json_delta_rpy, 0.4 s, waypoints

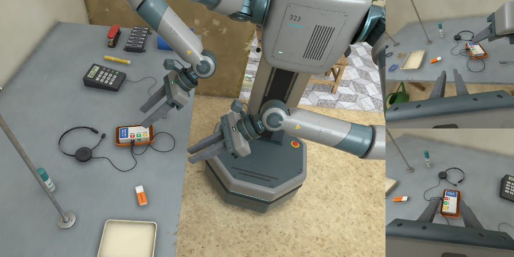R 486 -452 103, 35 -62 -71, -90 -42 -7, 62. L 584 -264 97, 27 -74 -62, -94 -35 0, 24. Camera 1069 -171 772, -65 -13 -75, -26 96 6

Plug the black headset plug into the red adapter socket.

{"right": {"position": {"x": -3.1, "y": 4.8, "z": 27.4}, "rotation": {"roll": -0.1, "pitch": -0.4, "yaw": -0.5}}, "left": {"position": {"x": 0.2, "y": 0.1, "z": -0.1}}}
